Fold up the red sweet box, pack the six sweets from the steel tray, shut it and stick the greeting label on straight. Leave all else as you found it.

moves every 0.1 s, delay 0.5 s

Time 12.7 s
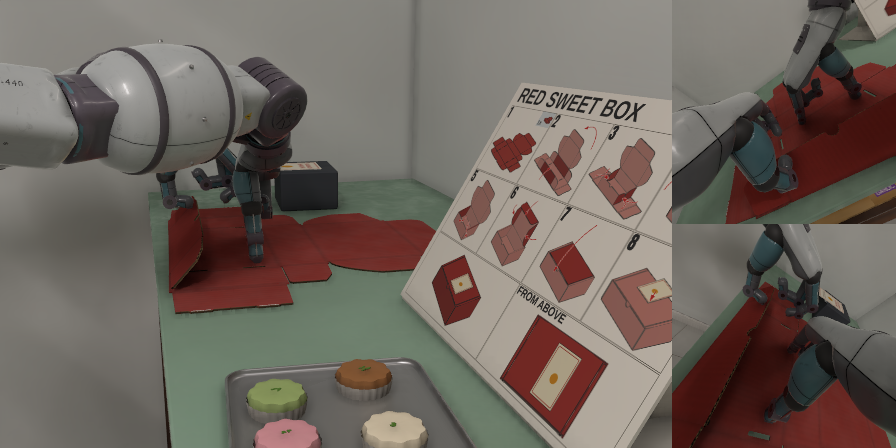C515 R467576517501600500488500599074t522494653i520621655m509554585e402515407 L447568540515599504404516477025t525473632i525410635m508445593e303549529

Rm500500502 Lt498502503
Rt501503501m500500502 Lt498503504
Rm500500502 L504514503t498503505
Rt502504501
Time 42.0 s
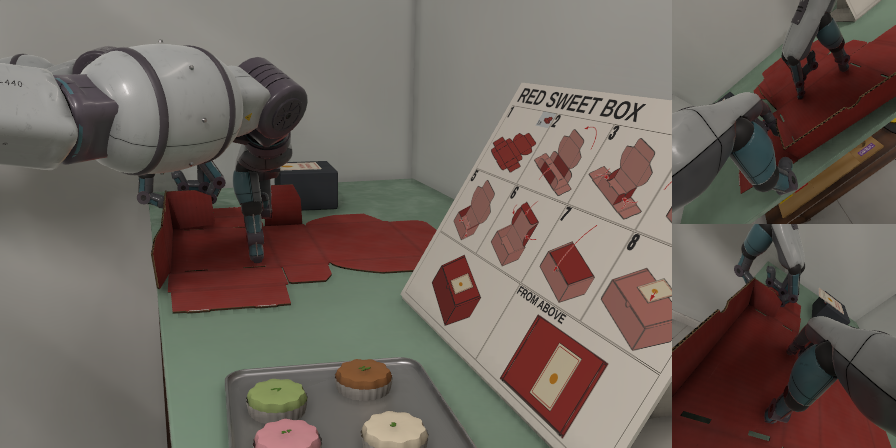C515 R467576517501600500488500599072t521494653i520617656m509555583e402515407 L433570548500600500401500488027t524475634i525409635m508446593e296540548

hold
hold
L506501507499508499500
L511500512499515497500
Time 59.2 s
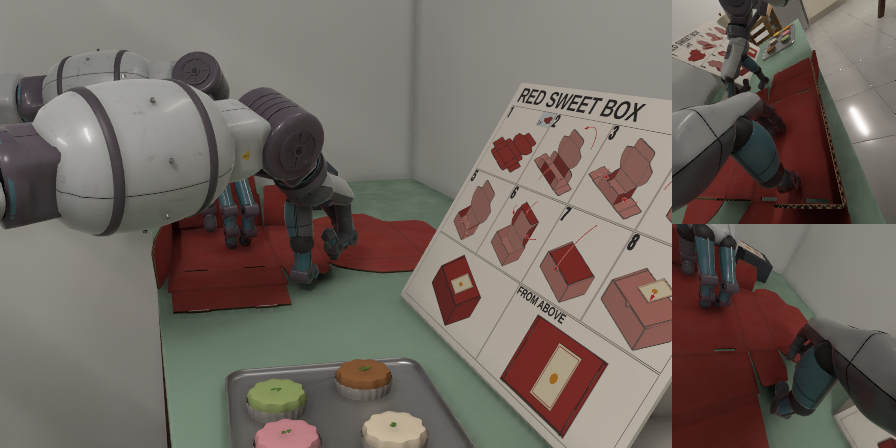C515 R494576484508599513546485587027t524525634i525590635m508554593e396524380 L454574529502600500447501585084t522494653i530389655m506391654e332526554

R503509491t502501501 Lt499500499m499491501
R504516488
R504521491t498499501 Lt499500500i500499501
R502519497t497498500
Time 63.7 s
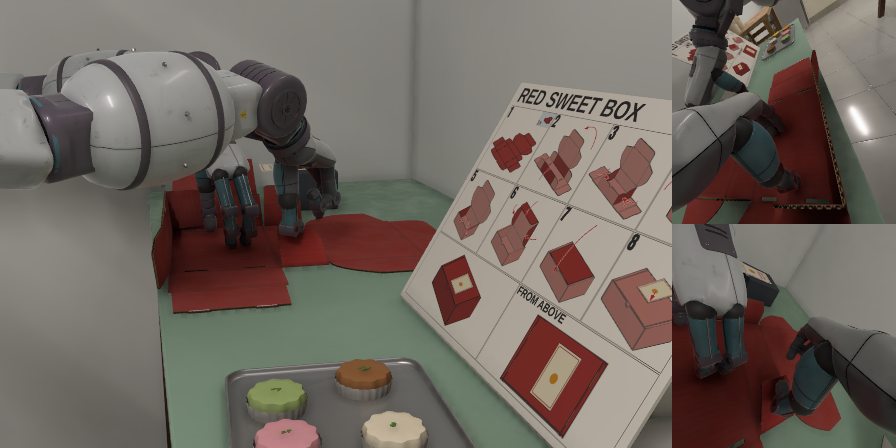C515 R488571514507599514547485587026t524526633i525590635m508554593e398521401 L455574529501600500447501585083t522495653i530391655m506391654e332526554

R501503501t500499500
Lt500499500i500500501m500499500
hold
Lm500499501
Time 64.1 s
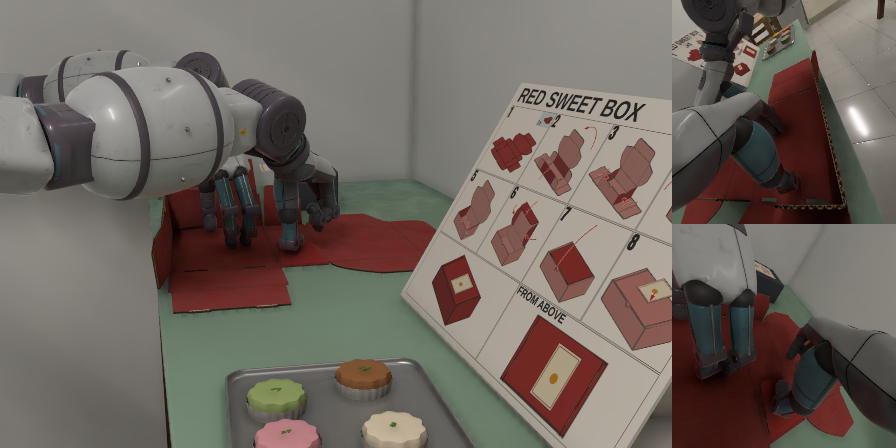C515 R488576517507599514547484587026t524526633i525590635m508554593e397521404 L455574529501600500447501585083t522495653i530391654m506391654e333526553

hold
hold
Li500500499
hold
hold
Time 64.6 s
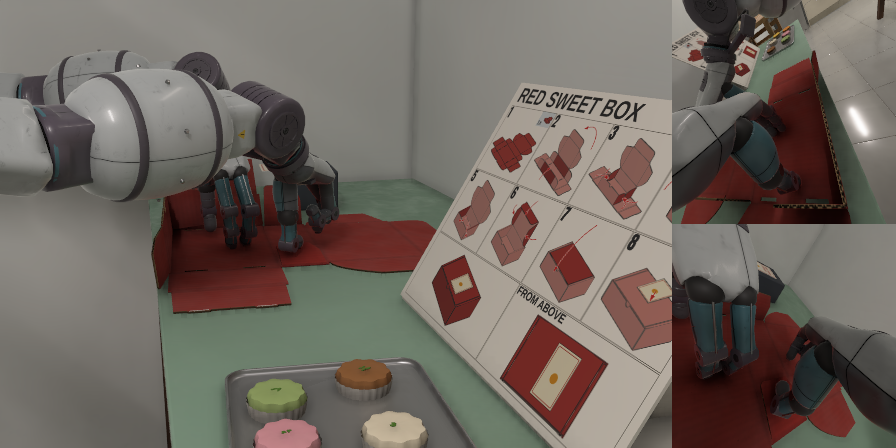C515 R488577517508599514547484587027t524525633i525590635m508554593e396521405 L454574529501600499447501585083t522495653i530391655m506391654e333526553

R502500500t500501500
R503490495
R504481490e505498485
R505477483e506497480
R506479479e505498478
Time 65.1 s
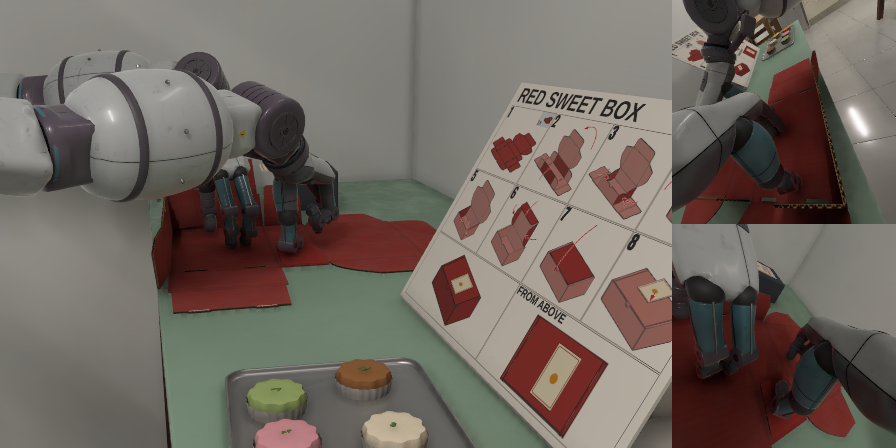C515 R488577517508599514547484587027t524525633i525590635m508554593e396521405 L455574529501600499447501585084t522495653i530391654m506391654e333526553

R507483477
R506487478
R506481484
R504476492
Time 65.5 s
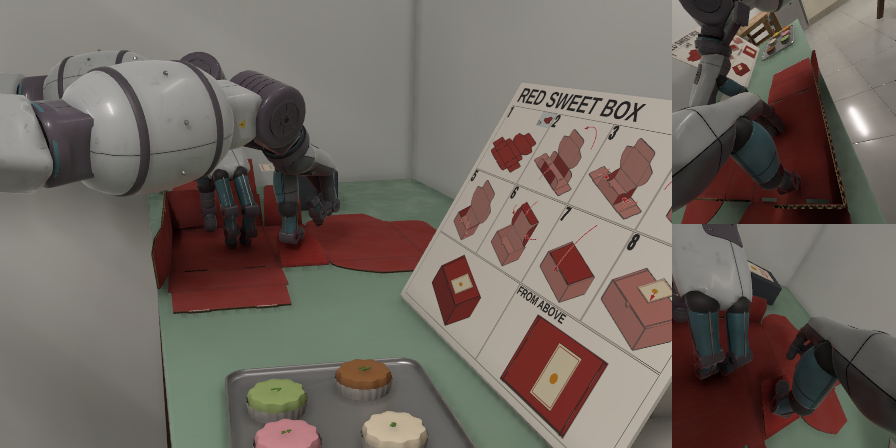C515 R488572515508599514547484587026t524526633i525590635m508554593e397521401 L455574529501600500447501585084t522495653i530391654m506391654e333526553

R503483497
hold
hold
hold
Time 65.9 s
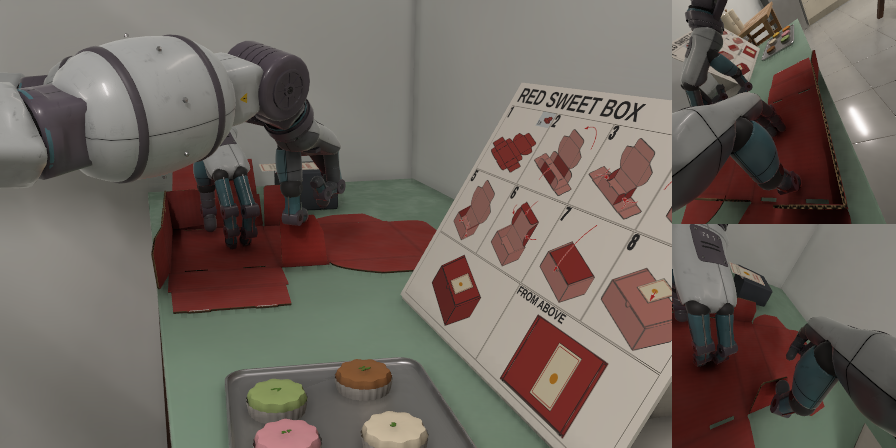C515 R490563505508599514547484587026t524526633i525590635m508554593e399521392 L455574529501600500447501585084t522495653i530391654m506391654e333526553

hold
R489501494499507501500
R477500487498515502500
R471501482498518503500
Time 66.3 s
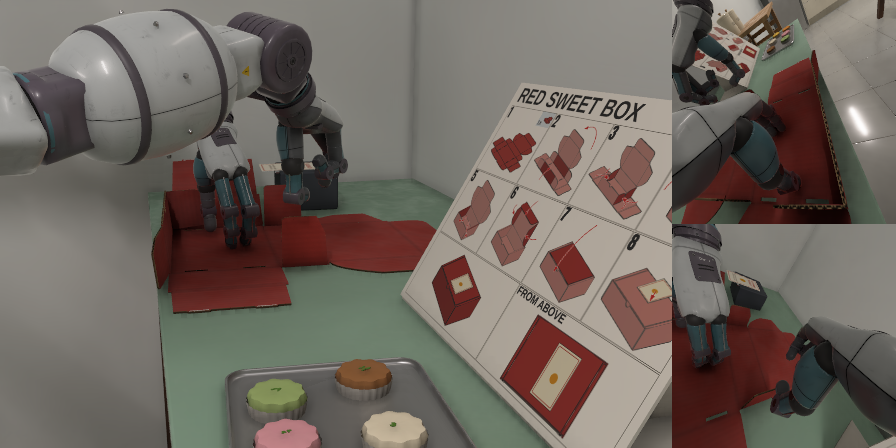C515 R491556502508599514547484587026t524526633i525590635m508554593e401519389 L455574529501600500447501585084t522495653i530391654m506391654e333526553

R473500483498518503500
R473501484497517503500
R472501484496517504500
R472501483497517504500
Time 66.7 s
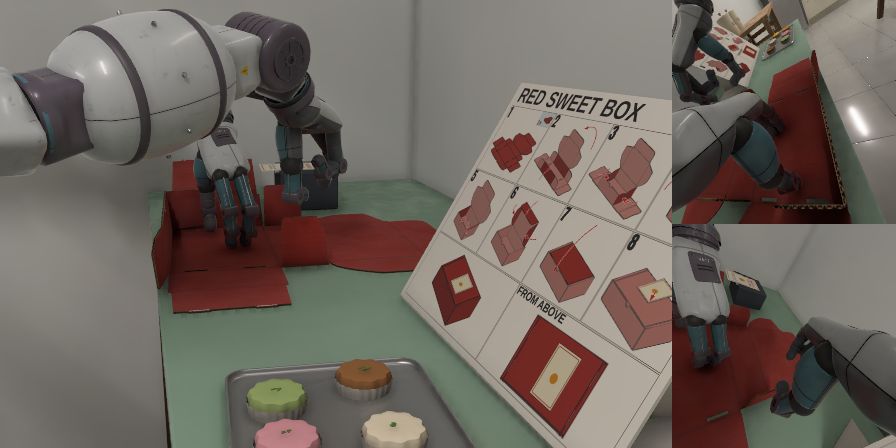C515 R489555501508599513550485585026t524526633i525590635m508554593e399521388 L455574529501600500448501585084t522495653i530391654m506391654e333526553

R472501483497518503500
R473501483496518503500
R472501484496517504500
R471501484497516504500
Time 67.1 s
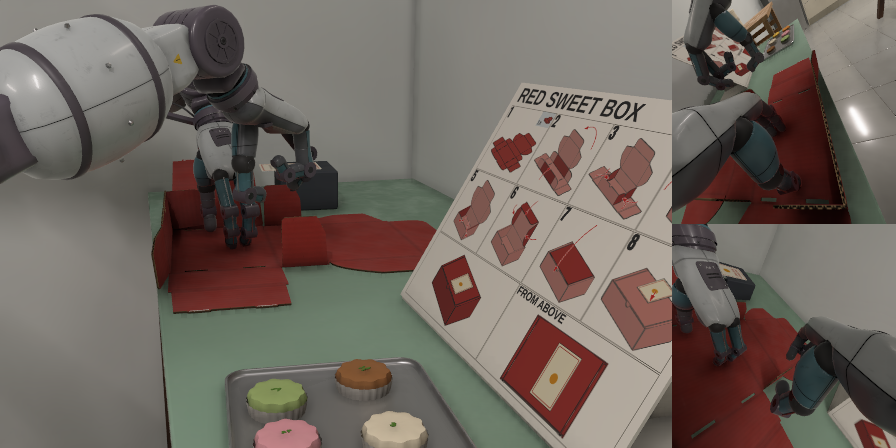C515 R477554493507599509571489569026t524526633i525590635m508554593e389530381 L455574529501600500447501585084t522495653i530391654m506391654e333526553

R468502484497514503500
R463503484497509502500e479512490
R458505483497505501500e477511483
R455506482498502501500
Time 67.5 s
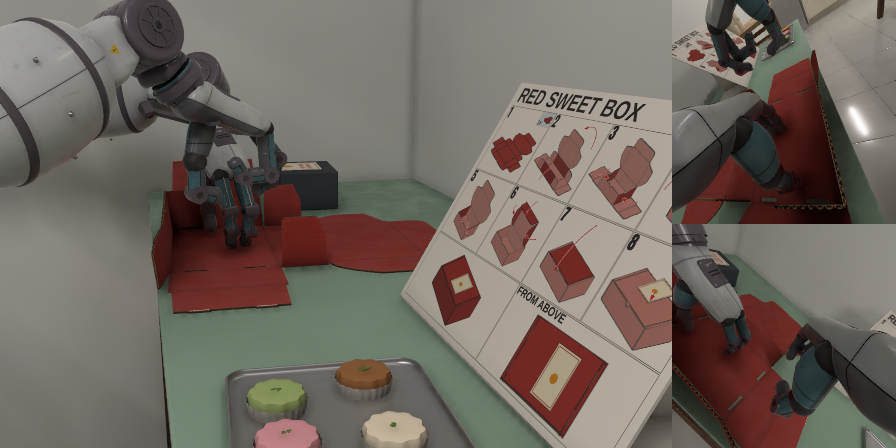C515 R464554485504600504587494549026t524526633i525590635m508554593e379538379 L455574529501600500447501585084t522495653i530391654m506391654e333526553

R454507483
R457513486
R463521488
R475532492
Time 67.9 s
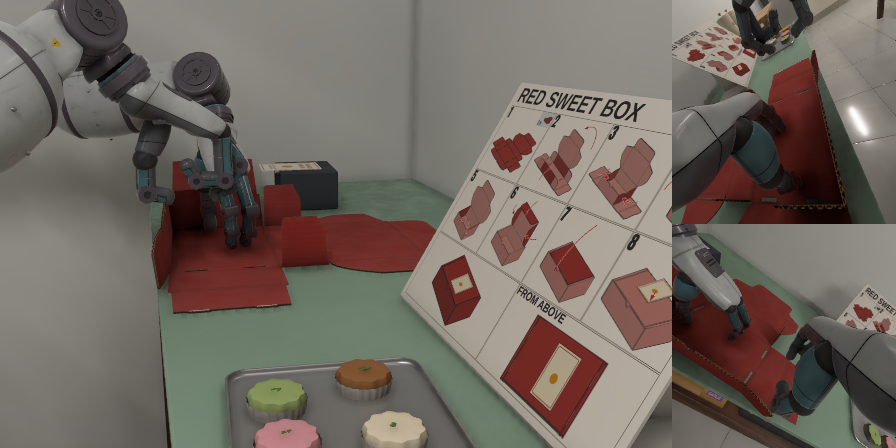C515 R449553478501600502595499531026t524526633i525590635m508554593e370543377 L455574529501600500447501585084t522495653i530391654m506391654e333526553

R486541496e480505484
R495546499e485503487
R500543500
R502526501
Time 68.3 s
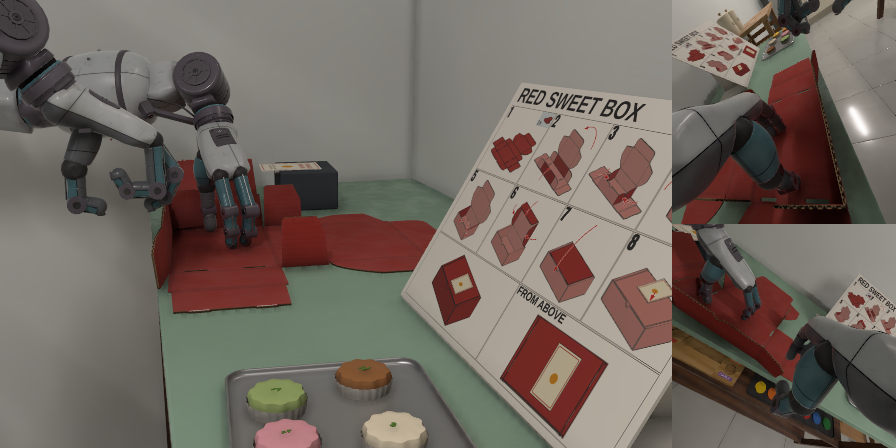C515 R430556470501600501596499529026t524526633i525590635m508554593e357548368 L455574529501600500447501585084t522495653i530391654m506391654e333526553

hold
R501502501
hold
hold
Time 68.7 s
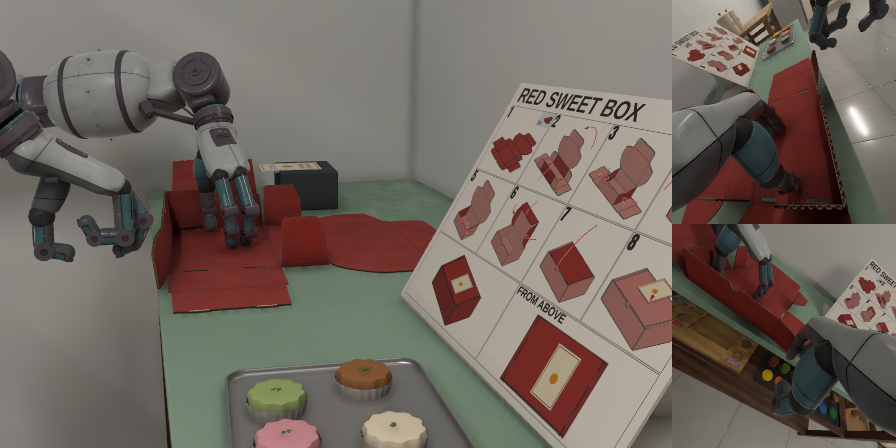C515 R422572467500600500596500529026t524526633i525590635m508554593e347551361 L455574529501600500447501585084t522495653i530391654m506391654e333526553

hold
R501501501
R501500501
hold
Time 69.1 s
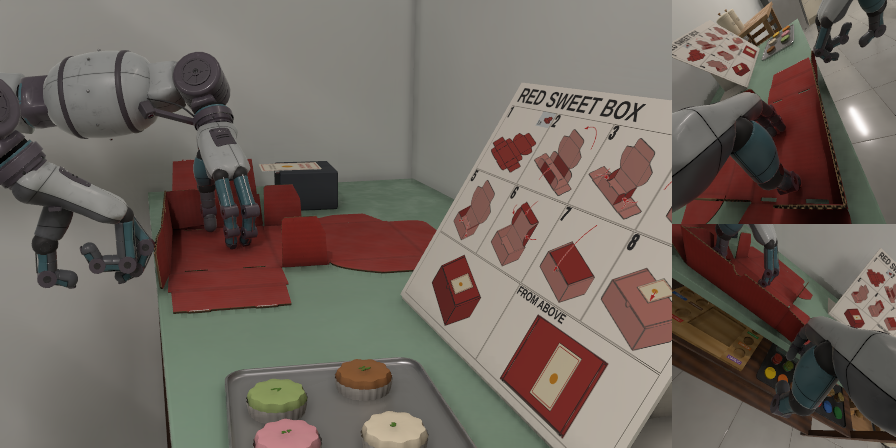C515 R422578467500600500596500529026t524526633i525590635m508554593e345551360 L455574529501600500447501585084t522495653i530391654m506391654e333526553

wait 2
R512502503
R523502505
R527502506
R524502506
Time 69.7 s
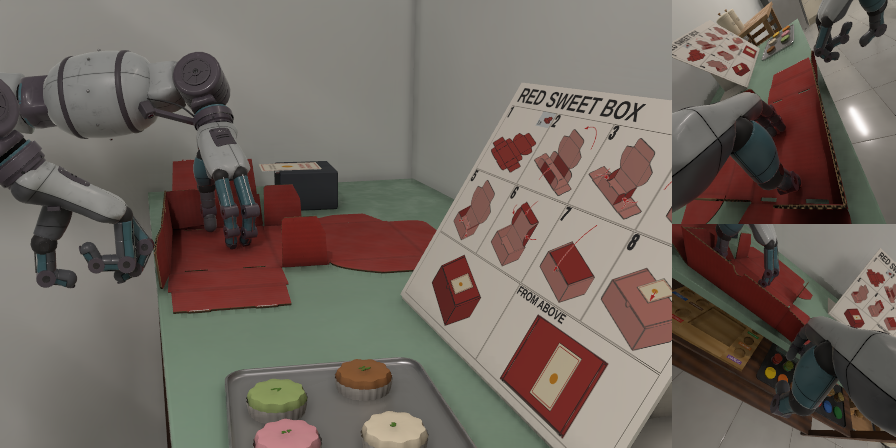C515 R422578467500600500596500529026t524526633i525590635m508554593e345551360 L455574529501600500447501585084t522495653i530391654m506391654e333526553

R521501506
R520501506i500501500
R519500510e514496509
R517500514
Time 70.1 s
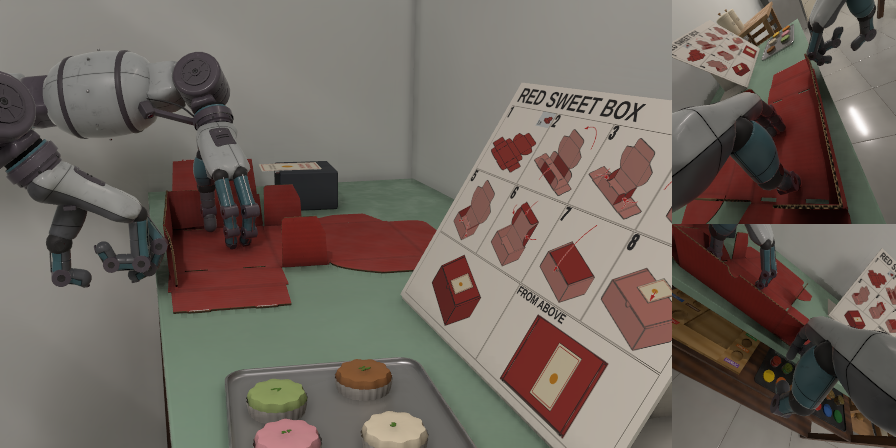C515 R428578468500600500596500529026t524526633i525590635m508554593e348551362 L455574529501600500447501585084t522495653i530391654m506391654e333526553

R516497518
R515495521
R514490524
R511489525t500502500i500499500e522492518
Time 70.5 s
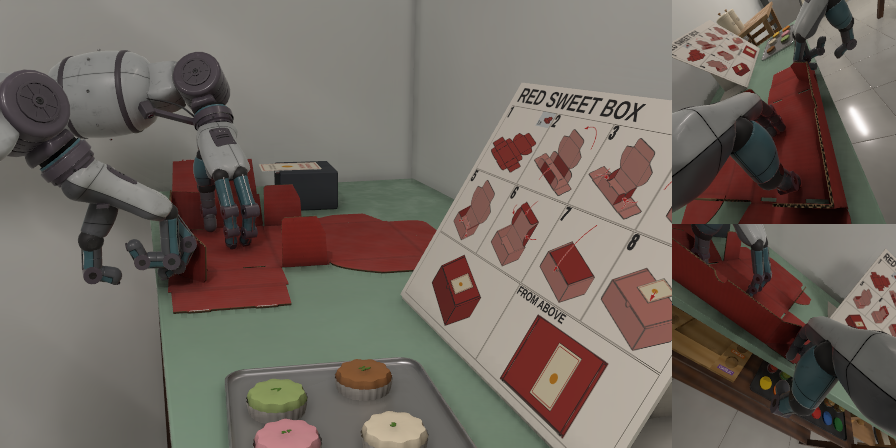C515 R436578471500600500596500529026t524526633i525590635m508554593e353550366 L455574529501600500447501585084t522495653i530391654m506391654e333526553

R507491524t500505500i501495500e528488509
R503494523e526487506
R501497521i501495500e516492510
R500498520t500502500i500495500e507497514
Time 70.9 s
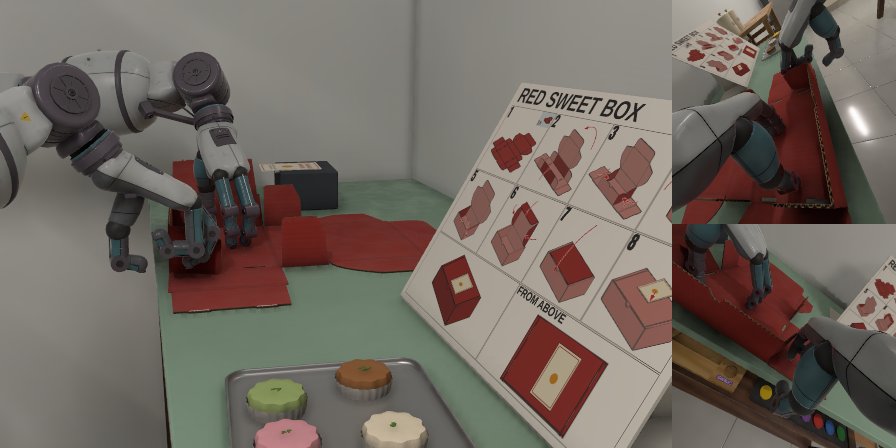C515 R442575479500600500596500529026t524526633i525591635m508554593e359548373 L455574529501600500447501585084t522495653i530391654m506391654e333526553

R498501518t500497500i500495500e502499514
R499501517t500498500i500500499
R498501516t500501499i500500499m500500498
R497502513t500505499i500498499m500499496
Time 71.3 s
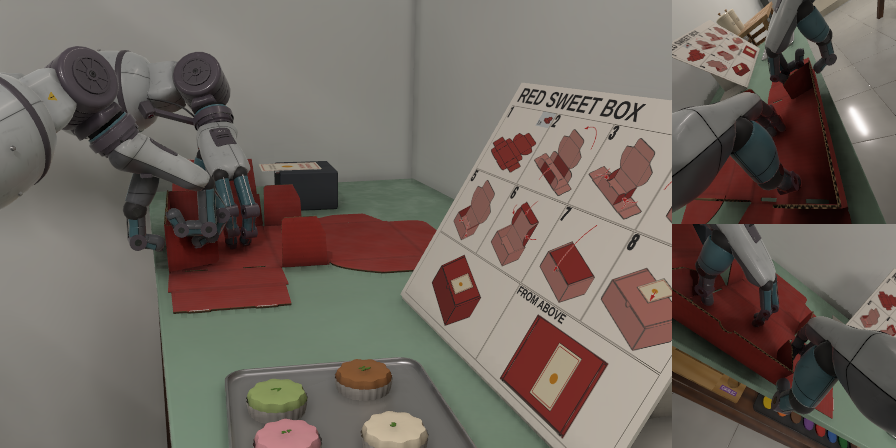C515 R444571488500600500596500529020t524530633i525586635m508554593e369544379 L455574529501600500447501585084t522495653i530391654m506391654e333526553

R498502508t501506498i501496499
Rt501504499m500500496
Rt501505499i501496499m500500496
Rt501505499m500500496
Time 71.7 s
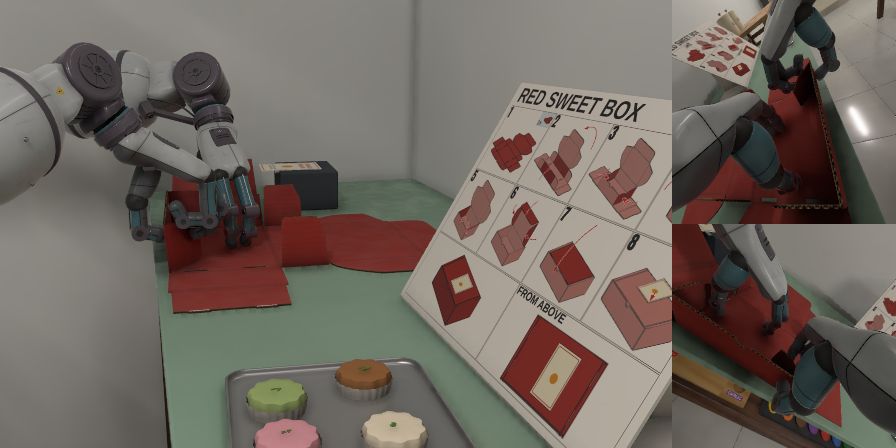C515 R443571495500600500596500529020t524528633i526583635m508555593e371543384 L455574529501600500447501585084t522495653i530391654m506391654e333526553

Rt501505499i500497500m500500496
Rt500505499i500497500m500500496
Rt500503500i500498501m500500496
Rm500501497
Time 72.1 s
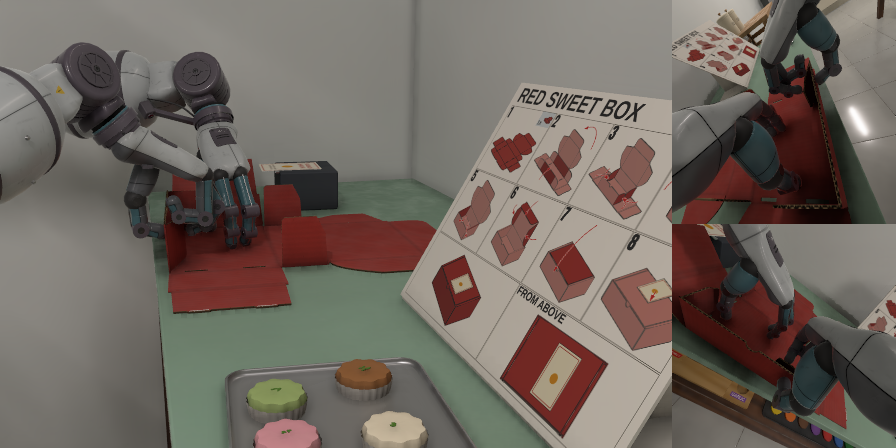C515 R442571498500600500596500529014t524532632i527579633m508554588e371543387 L455574529501600500447501585084t522495653i530391654m506391654e333526553

Rt501504499i501497499
Rt501506498i501496498m500501498
Rt501507497i501495497
Rt501505498i500497499
